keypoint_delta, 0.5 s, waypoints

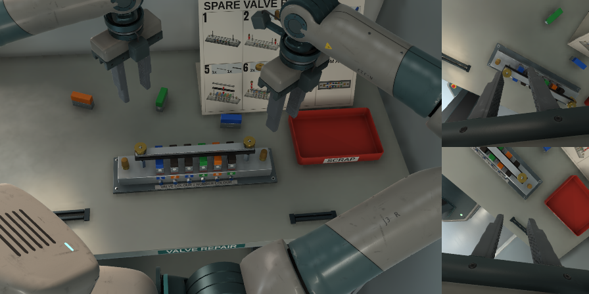R 161 755 581, 0 100 0, 76 0 65, 44. L -137 791 670, 0 100 0, 73 0 69, 44. Base. Camera 1854, 4 83 56, 100 -5 0

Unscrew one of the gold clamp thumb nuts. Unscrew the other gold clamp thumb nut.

R480550530496500578504500422 L500560460509500423491500577 B500500500
